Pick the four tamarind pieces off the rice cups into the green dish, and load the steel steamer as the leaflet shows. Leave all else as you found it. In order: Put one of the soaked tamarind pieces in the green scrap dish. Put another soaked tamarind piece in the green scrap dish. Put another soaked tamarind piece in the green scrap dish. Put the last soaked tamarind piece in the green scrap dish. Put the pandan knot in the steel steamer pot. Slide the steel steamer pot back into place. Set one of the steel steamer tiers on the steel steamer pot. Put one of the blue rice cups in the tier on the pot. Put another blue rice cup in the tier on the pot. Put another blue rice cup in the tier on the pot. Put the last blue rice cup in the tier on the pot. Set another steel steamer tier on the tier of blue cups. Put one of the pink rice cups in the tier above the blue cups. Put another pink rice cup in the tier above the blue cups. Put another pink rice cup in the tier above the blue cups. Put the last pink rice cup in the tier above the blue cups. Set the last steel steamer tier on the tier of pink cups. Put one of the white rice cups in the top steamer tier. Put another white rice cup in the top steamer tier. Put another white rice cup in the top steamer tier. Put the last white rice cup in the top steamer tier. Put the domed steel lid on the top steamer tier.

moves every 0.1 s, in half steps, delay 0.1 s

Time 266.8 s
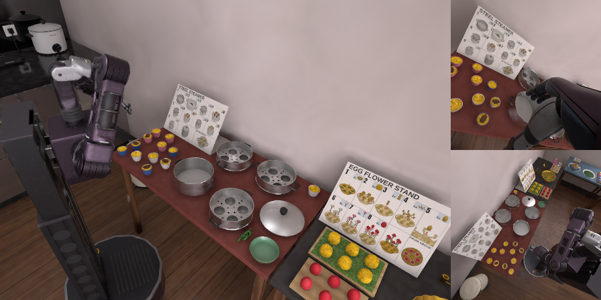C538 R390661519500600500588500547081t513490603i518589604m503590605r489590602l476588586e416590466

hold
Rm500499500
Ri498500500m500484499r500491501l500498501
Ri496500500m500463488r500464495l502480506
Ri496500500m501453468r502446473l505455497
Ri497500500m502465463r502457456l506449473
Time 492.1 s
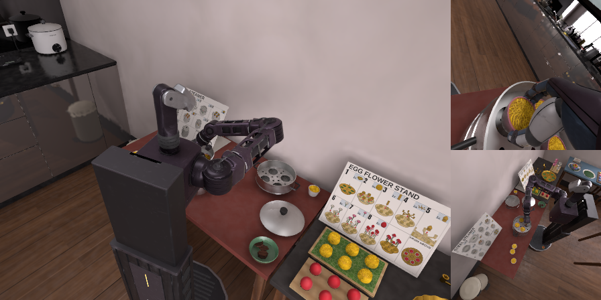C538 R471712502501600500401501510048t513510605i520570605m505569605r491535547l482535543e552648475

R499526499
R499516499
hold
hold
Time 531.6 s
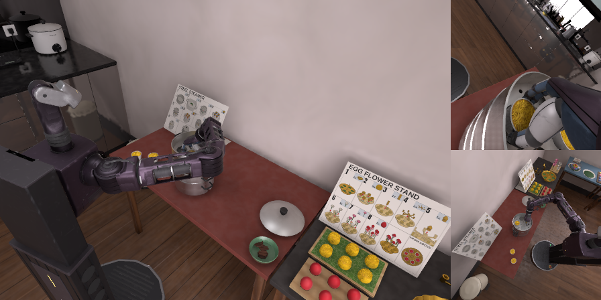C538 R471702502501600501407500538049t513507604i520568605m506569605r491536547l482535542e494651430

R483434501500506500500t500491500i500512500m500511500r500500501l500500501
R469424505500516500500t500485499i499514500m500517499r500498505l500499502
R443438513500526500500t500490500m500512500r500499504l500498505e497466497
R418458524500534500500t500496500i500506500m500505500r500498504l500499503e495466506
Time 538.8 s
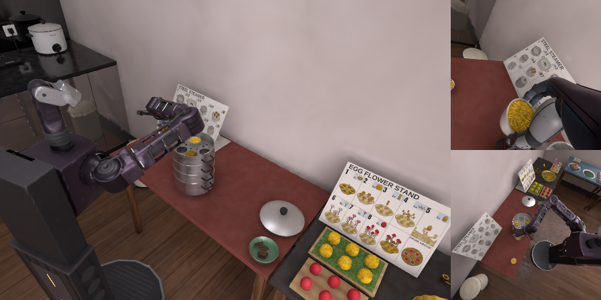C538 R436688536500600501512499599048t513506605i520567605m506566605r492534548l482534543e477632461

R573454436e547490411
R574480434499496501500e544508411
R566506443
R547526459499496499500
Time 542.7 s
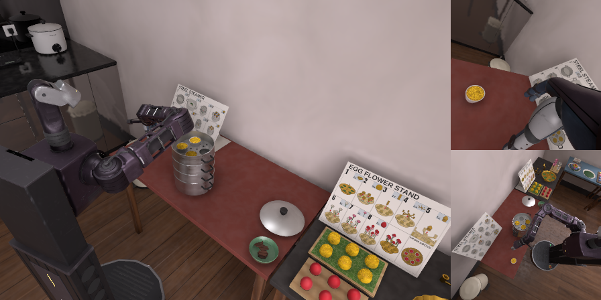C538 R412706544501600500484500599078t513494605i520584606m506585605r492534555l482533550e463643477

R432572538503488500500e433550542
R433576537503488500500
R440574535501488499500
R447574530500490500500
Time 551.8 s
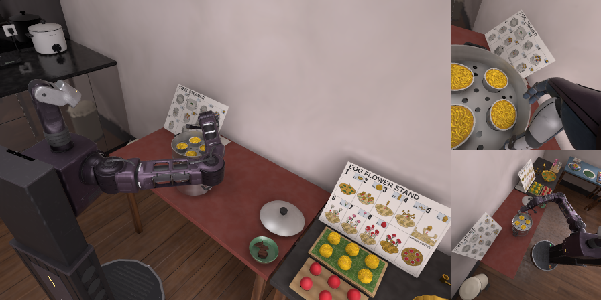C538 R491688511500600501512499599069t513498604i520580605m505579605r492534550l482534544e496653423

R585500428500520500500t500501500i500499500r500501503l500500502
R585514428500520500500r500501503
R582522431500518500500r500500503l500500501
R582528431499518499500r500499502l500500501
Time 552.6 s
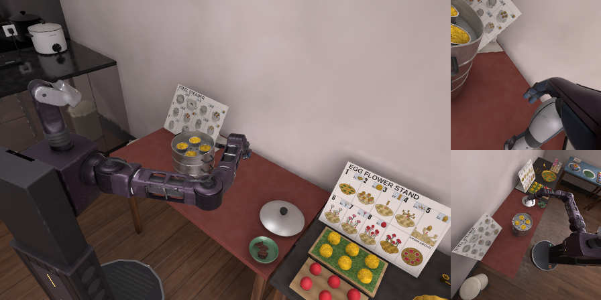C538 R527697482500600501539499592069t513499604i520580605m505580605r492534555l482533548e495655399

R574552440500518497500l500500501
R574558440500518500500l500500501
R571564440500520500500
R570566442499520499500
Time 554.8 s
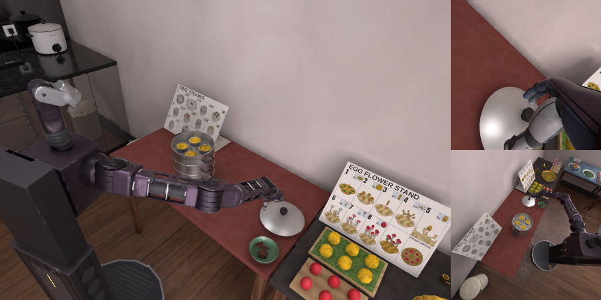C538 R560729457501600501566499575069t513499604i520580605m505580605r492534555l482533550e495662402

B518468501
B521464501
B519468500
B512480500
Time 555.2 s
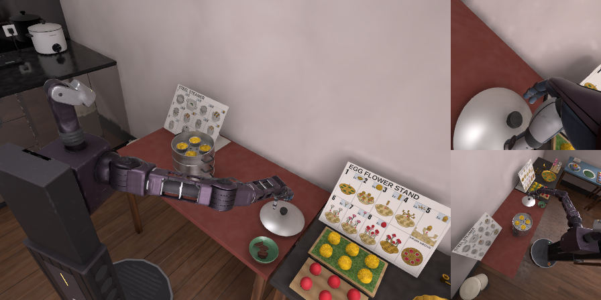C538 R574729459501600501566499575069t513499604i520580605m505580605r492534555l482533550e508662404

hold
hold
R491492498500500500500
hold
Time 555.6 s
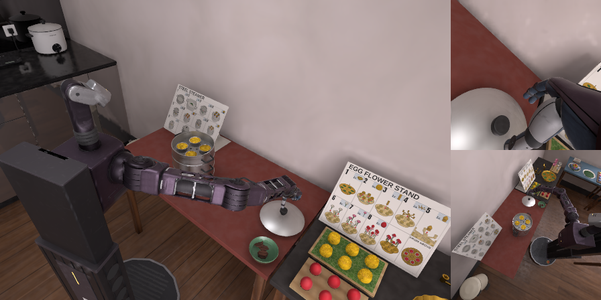C538 R579729460501600501566499575069t513499604i520580605m505580605r492534555l482533550e514661404

hold
R499502501
hold
hold
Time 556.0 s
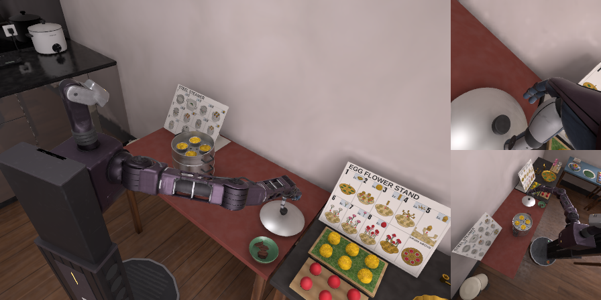C538 R579729460500600501566499576069t513499604i520580605m505580605r492534555l482533550e514662405

hold
hold
R494530500t500510500i500490500m500490500
R492558501t500505500i500498500m500498500
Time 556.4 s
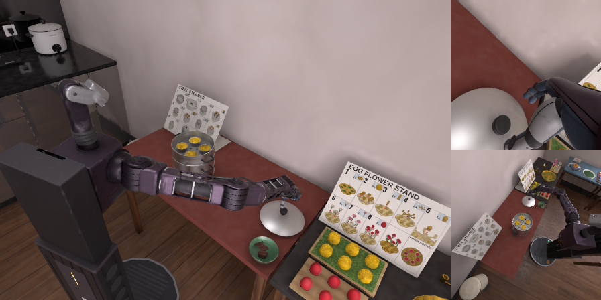C538 R579729460500600501566499575068t513499604i520579605m505580605r492534555l482533550e514662405

R493566502i500497500m500497500
R495556503t500504500i500496500m500495500
R496538502i500497500m500497500
R496524499t500510500i500495500m500495499r500500498l500500499
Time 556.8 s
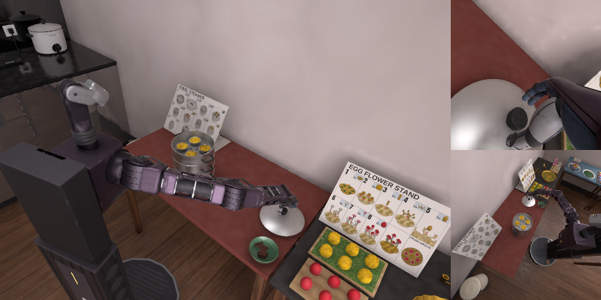C538 R578743460500600501566500575054t513506605i520573605m505572605r492534555l482533550e514668409

R496510499t500501500i500499500m500499500r500500501l500500501
Rt500506500i500495500m500495500r500500499l501500500
Rt500498500i500499500m500499501r500500501l500500501
hold
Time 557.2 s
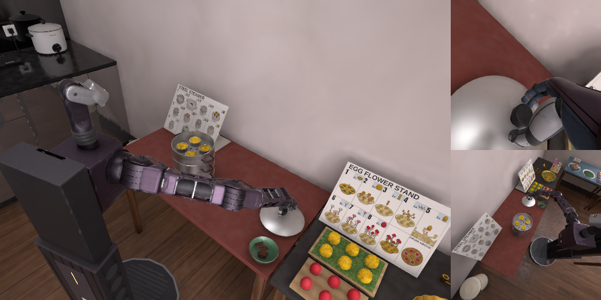C538 R578745460500600501566499575044t513512605i520569605m505569605r492534555l482533550e513670411

Rt500504500i500495500m500495500
Rt500504500i500495500
Rt500504500i500495500m500494500
Rt500504500i500495500m500495500
Rt500504500i500495500m500495500
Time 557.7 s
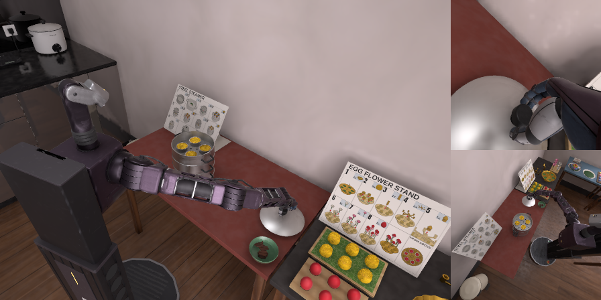C538 R578745460500600501566499575037t513514605i520564605m505563605r492534556l482533550e513670411

Rt500504500i500494500m500494500
Rt500505500i500494500m500499500
Rt500505499i500498499m500497499
Rt501513497i499495498m500494497r500500498l501500498
Rt502520494i499491497m500490496
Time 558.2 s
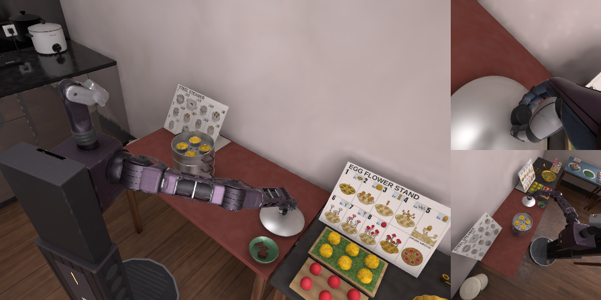C538 R578745460500600501566499575030t513517605i520559606m505560606r492534556l482533550e514670411

R497494500t501516496i499492498m500492497r500500497
R496474502t501516496i499492498m500492497l501500498
R493448505500498500500r500500498
R481422510500494500500t501518495i498490498m500490497r500500498l500500498
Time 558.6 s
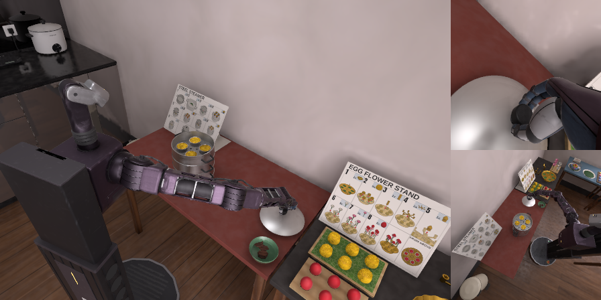C538 R578743460500600501566500576027t513519604i520559605m505559605r492534553l483533548e514669410

R465406515500490500500t501520494i498489498r500500498l500500498
R452400521500490500500t502522493i498488497m499488496r500500498
R444402527500490500500r500500498l500500498
R438404533500488500500r500500498
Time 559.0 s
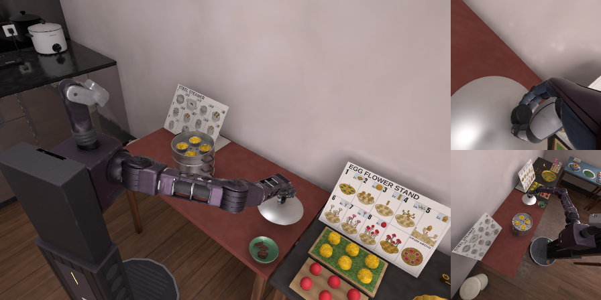C538 R574728462500600500562500579027t513519604i520558605m506559605r492534551l482533546e513660400

R434408535500488500500r500501498l500501498
R429410538501488501500
R424414540501488501500
R422418543500488500500
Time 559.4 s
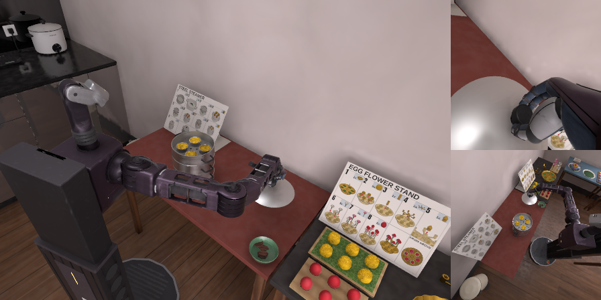C538 R559707469501600501555499584027t513519604i520558605m504558605r492534548l482534543e511655393

R419422543499488501500r499501499l500501500
R416428546500488503500
R415432548501488501500
R412436548500486500500
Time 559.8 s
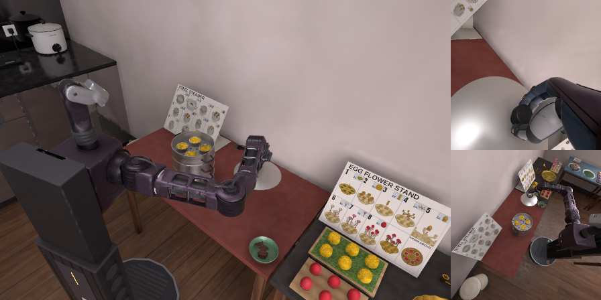C538 R543691478501600501548499588027t513519604i520558605m504558605r491535547l482535543e512654394

R409438548499486501500
R404444551499488501500
R405450552500488500500
R404456551500488500500
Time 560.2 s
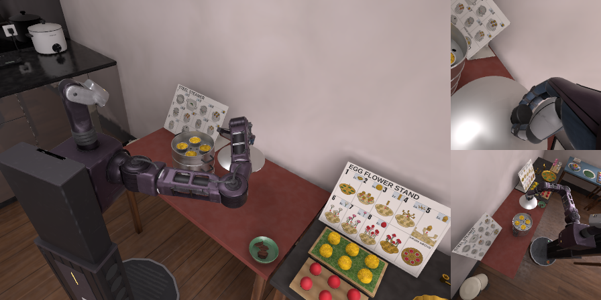C538 R524679488501600501540499592027t513519604i520558605m504558605r491535547l482535543e514653401

R403462553500488503500
R400470553500488503500e501460562
R397474556500488500500t501522493r500501499e498444560
R398482554501488499500e492444563
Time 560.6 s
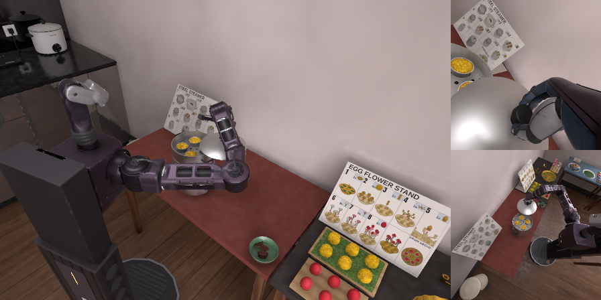C538 R504671499500600501532500595027t513519604i520558605m504558605r491535547l482535543e515649415

R397494553500488500500e487444566
R401504551500490500500e480442568
R409514548500490500500e477446562
R427524537501490501500e480470552
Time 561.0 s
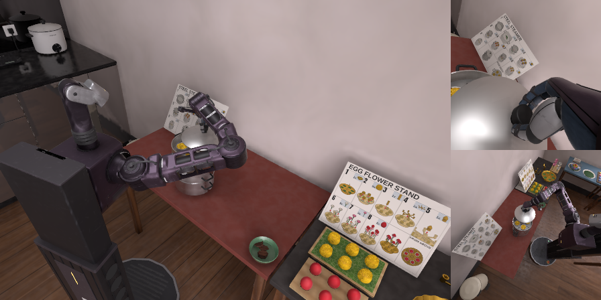C538 R483670510501600500524499597027t513519604i520558605m504558605r491536547l482535543e512636429

R448526526501492501500e487490539
R472518513e494500522
R489506504
hold
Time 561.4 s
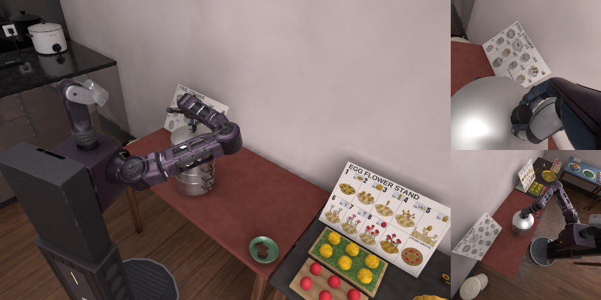C538 R472675516501600500519499598027t513519604i520558605m504558605r491536547l482535543e509632438

hold
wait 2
R499498499
hold
R497498497
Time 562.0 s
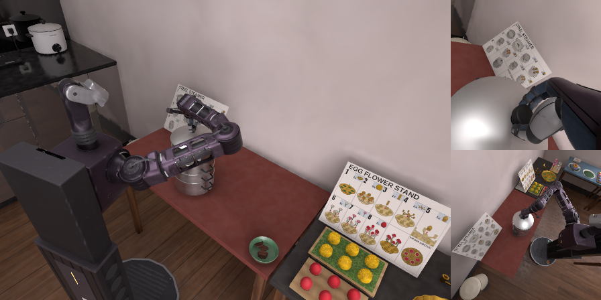C538 R472675516500600501519499598027t513519604i520558605m504558605r491536547l482535543e509632438

hold
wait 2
R497512500
R496526502
R496530502
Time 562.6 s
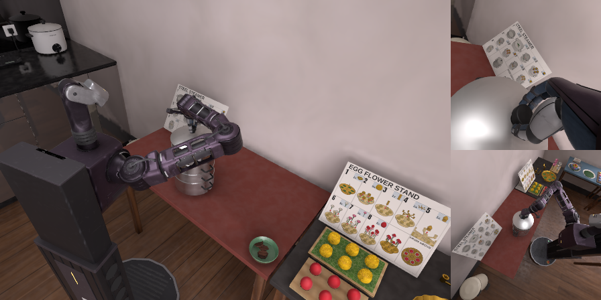C538 R472675516500600501519499598027t513519604i520558605m504558605r491536547l482535543e509633438

R496524502
R497520500
R496514499
R499510499
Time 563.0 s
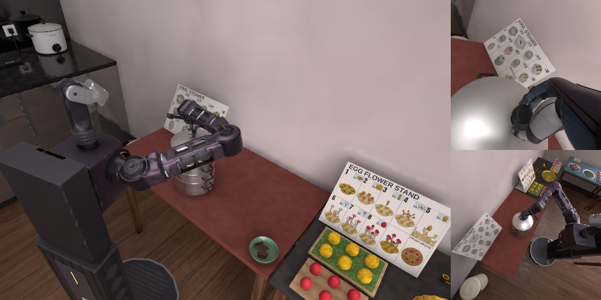C538 R472682516500600501519499598027t513519604i520558605m504558605r491536547l482535543e510636439

R499506499
hold
R497500500
hold
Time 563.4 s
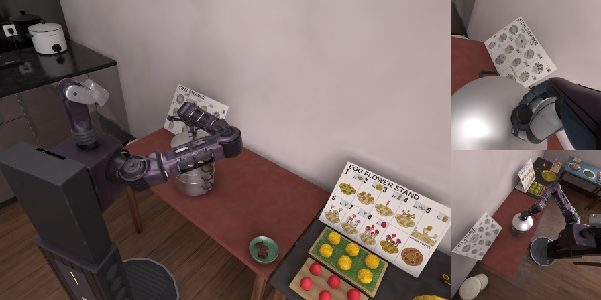C538 R472684516500600501519499598027t513519604i520558605m504558605r491536547l482535543e510637439

Rt500522493m501489496
Rt500517496i499491498m501492497
Rt500506499i500497499m500497499
Rt500499500i500501500m499501500
Rt500497500i500503500m499503500
Rt500496500i500505500m499505500
Rt501484500i500517500m500517500r500499503l501498502
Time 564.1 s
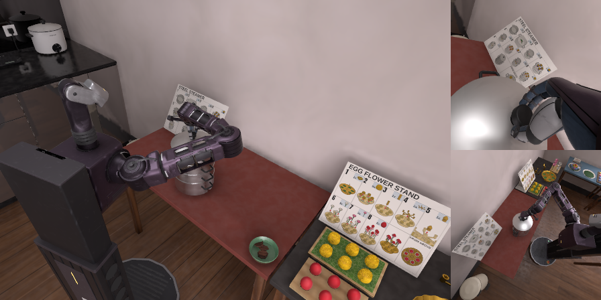C538 R472684516500600501519499598031t512517605i520560605m504560605r491536547l482535543e510637440

Rt501475499i500525500m501526500l500499502
Rt501477498m501524499r500498506l500499505
Rt500486498m501514499r500499503l500499504
Rt500495499i500505499l500500503
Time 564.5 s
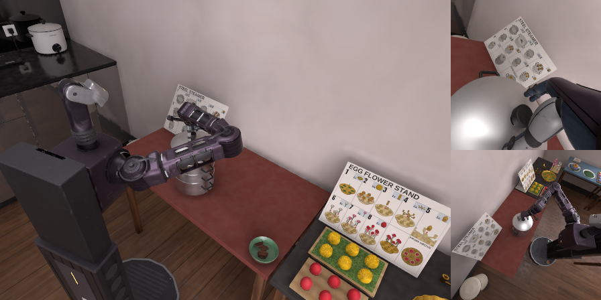C538 R472684516500600501519499598078t513494604i520584606m505585606r491534550l482534546e510637440

Rr500500502
Rl501500501
Rl501499502
Rr500500502l500500501
Rl500500501
hold
R496498499
R496496499
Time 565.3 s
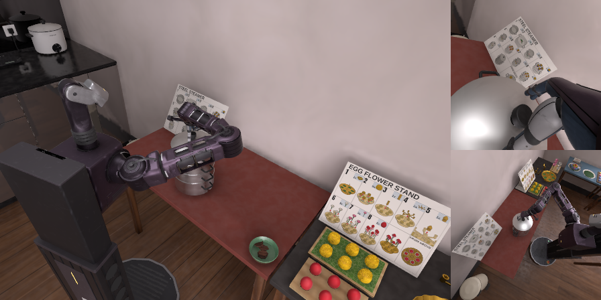C538 R472684516500600501519499598081t513489603i520587605m505590605r491534555l482533550e510637440

R497490500
R499474499
R493456499
R469440505e484460512
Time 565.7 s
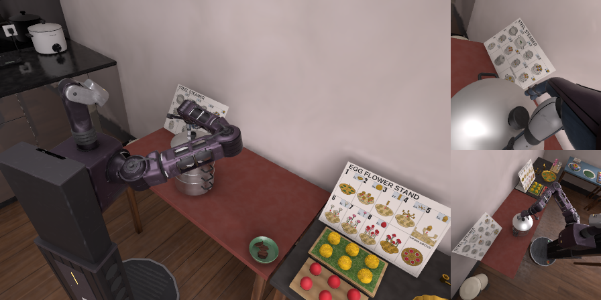C538 R472680516500600501519499598081t513489603i520587605m505590605r491534555l482533550e510636439

R441434512e471448533
R419438519e457434545
R409446521e445424547
R408450520e437424543
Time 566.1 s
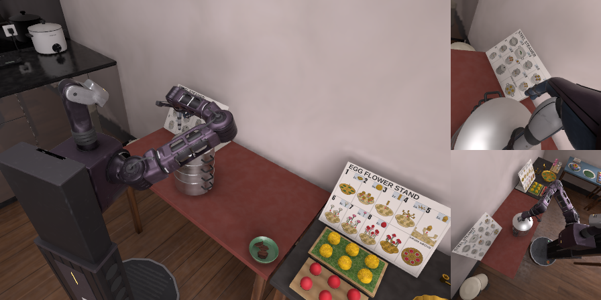C538 R459668519500600501519499598081t513489603i520587605m505590605r491534555l482533550e504625445

R415454518e436432536
R431470514e445446526
R448486510e459466519
R472494505
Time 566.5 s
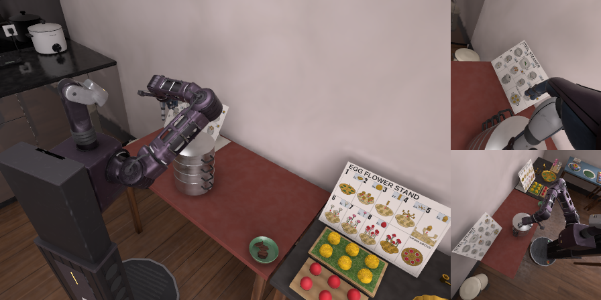C538 R443660522501600501519499598081t513489603i520587605m505590605r491534555l482533550e491611453

hold
R497500500
hold
hold
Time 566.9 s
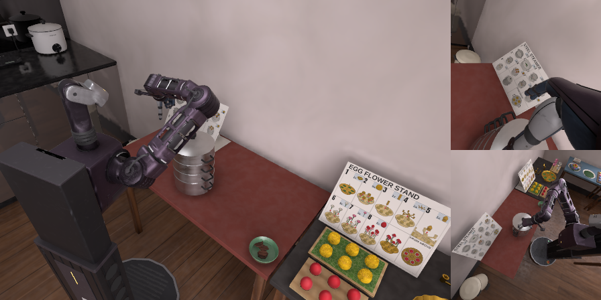C538 R441660523500600501519499598081t513489603i520587605m505590605r491534555l482533550e488609454

hold
hold
hold
hold
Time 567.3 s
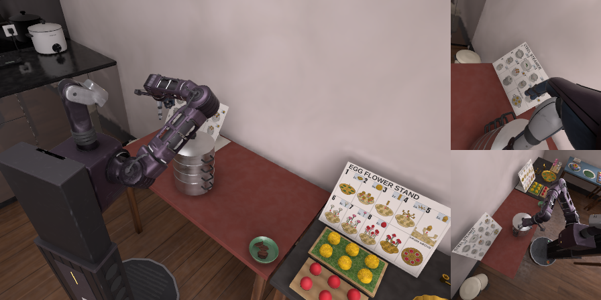C538 R441660523500600501519499598081t513489603i520587605m505590605r491534555l482533550e488609455

hold
hold
hold
hold
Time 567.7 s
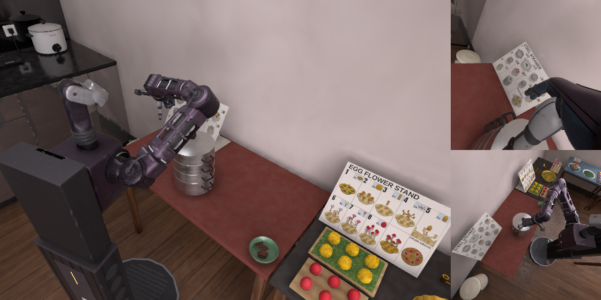C538 R441660523500600501519499598081t513489603i520587605m505590605r491534555l482533550e488609455

done
